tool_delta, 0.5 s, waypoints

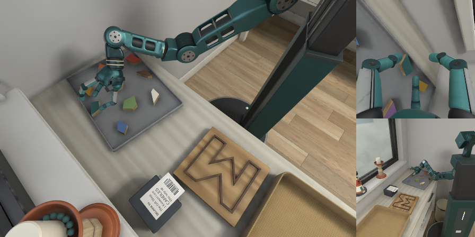R -321 593 402, -68 60 -42, -72 -40 57, 67, tips 0 -42 152, 36 21 152, -36 21 152. Base. Camera 677, 0 88 47, 100 0 0

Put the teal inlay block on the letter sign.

R479506526500500500501t500500500i500500500m500500500 B500500499
